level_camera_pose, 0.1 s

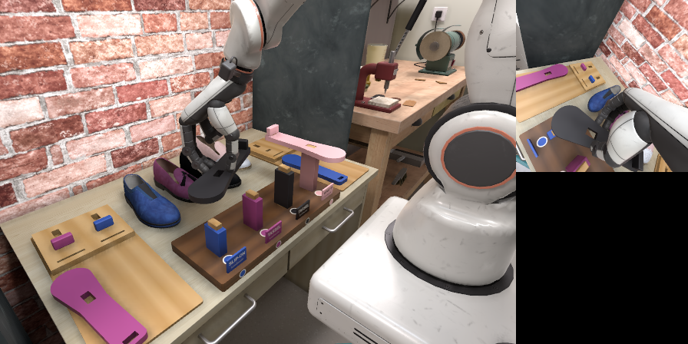R -89 307 598, 18 98 -5, -92 19 34, 35, tips 21 38 176, 34 95 177, 9 94 177, -15 61 80, -31 60 72. Base. Camera 495, 0 48 88, 100 0 0
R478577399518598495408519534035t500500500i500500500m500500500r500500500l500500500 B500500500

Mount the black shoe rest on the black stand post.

R482576402517598498403517519021t504528492i498489497m499488496l501500500
